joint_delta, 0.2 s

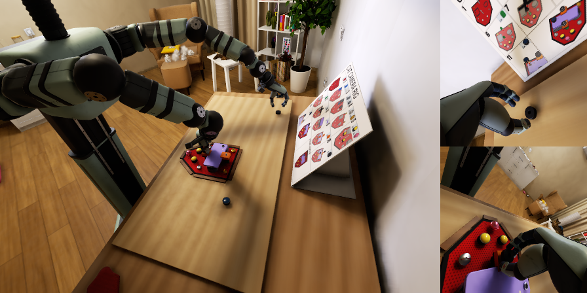R joints 102 -4 32 72 -4 -51 -115, 444 42 68, 0 0 -100, -70 72 0, 21, tips 12 23 104, 20 57 105, 5 56 105, -8 34 56. L joints 94 33 37 50 26 -3 -34, 667 411 63, 0 0 -100, -94 -34 0, 34, tips 12 -16 105, 20 -63 105, 6 -62 106, -8 -34 55. Torso joints 775. Base. Camera 743 -467 590, -32 68 -66, 94 32 -11

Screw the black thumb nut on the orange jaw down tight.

R497478482472486454468480t502518494i498491497m500492497r500500498 L502500500504502503501499t500500500i500500500m500500500r500500500
